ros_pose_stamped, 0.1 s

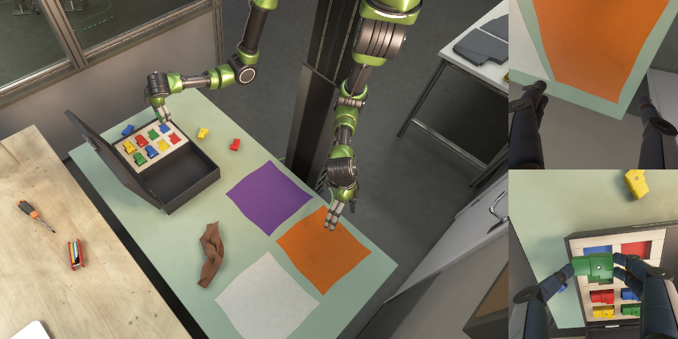R 497 -409 989, 0 0 -100, 2 100 0, 52, tips 0 -35 145, 12 35 147, -12 35 146. L 282 427 980, 33 34 -88, -94 6 -33, 126, tips 0 75 145, 12 -74 147, -12 -74 147. Base. Camera 898 581 2084, -39 -39 -83, -74 67 3
right_pose: {position: {x: 0.4972, y: -0.4090, z: 0.9893}, orientation: {x: -0.010, y: -1.000, z: 0.001, w: 0.002}}
right_gripper: {position: 0.0520}
right_thumb: {thumb_x: 0.0000, thumb_y: -0.0346, thumb_z: 0.1450}
right_index: {index_x: 0.0115, index_y: 0.0346, index_z: 0.1466}
right_middle: {middle_x: -0.0115, middle_y: 0.0345, middle_z: 0.1464}
left_pose: {position: {x: 0.2815, y: 0.4267, z: 0.9800}, orientation: {x: -0.685, y: 0.685, z: 0.004, w: 0.247}}
left_gripper: {position: 0.1261}
left_thumb: {thumb_x: 0.0000, thumb_y: 0.0752, thumb_z: 0.1454}
left_index: {index_x: 0.0115, index_y: -0.0741, index_z: 0.1465}
left_middle: {middle_x: -0.0115, middle_y: -0.0741, middle_z: 0.1465}
base: {forward: 0.0000, left: 0.0000, turn_left: 0.000}

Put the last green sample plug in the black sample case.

right_pose: {position: {x: 0.5514, y: -0.4018, z: 0.9815}, orientation: {x: 0.002, y: -1.000, z: 0.000, w: -0.001}}
right_gripper: {position: 0.0376}
right_thumb: {thumb_x: 0.0000, thumb_y: -0.0235, thumb_z: 0.1427}
right_index: {index_x: 0.0115, index_y: 0.0255, index_z: 0.1449}
right_middle: {middle_x: -0.0115, middle_y: 0.0255, middle_z: 0.1447}
left_pose: {position: {x: 0.2814, y: 0.4267, z: 0.9800}, orientation: {x: -0.685, y: 0.685, z: 0.004, w: 0.247}}
base: {forward: -0.0001, left: 0.0002, turn_left: 0.000}
